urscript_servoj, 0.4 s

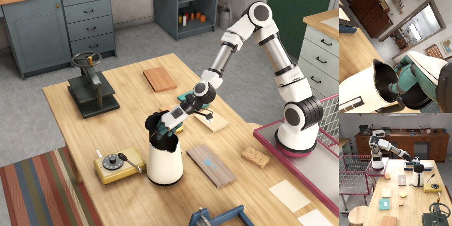R joints 86 43 77 129 47 -26 -106, 795 -298 218, 29 -27 -92, 95 23 23, 24, tips 15 19 124, 15 74 125, 6 43 74, -10 40 66. Camera 1292 703 1239, -36 -69 -63, -89 46 0
servoj([1.4925, 0.7574, 1.3444, 2.2541, 0.8174, -0.4561, -1.8578])
rq_move(191)
set_thumb([0.015, 0.019, 0.124])
set_index([0.015, 0.074, 0.125])
set_middle([0.006, 0.043, 0.074])
set_ring([-0.010, 0.040, 0.066])

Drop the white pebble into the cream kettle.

servoj([1.6697, 0.4638, 1.5056, 2.2706, 1.0552, -0.2489, -1.8748])
rq_move(190)
